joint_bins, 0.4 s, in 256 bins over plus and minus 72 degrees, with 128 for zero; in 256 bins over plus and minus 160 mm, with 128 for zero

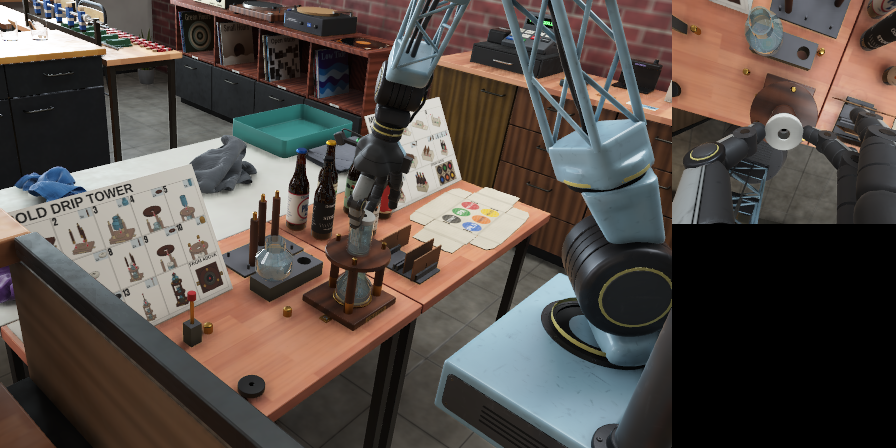R joints -36 25 -54 127 41 39 25, 580 -80 236, 13 4 -99, 29 -96 0, 46, tips 0 -36 176, 30 95 177, 0 33 178, -30 98 175. Torso joints 505. Base. Camera -95 791 772, 58 -67 -46, -72 -69 10

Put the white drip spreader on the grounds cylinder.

125 133 125 124 122 135 135 52 128 128 128 128 128 128 128 128 128 128 128 128 128 128 128 128
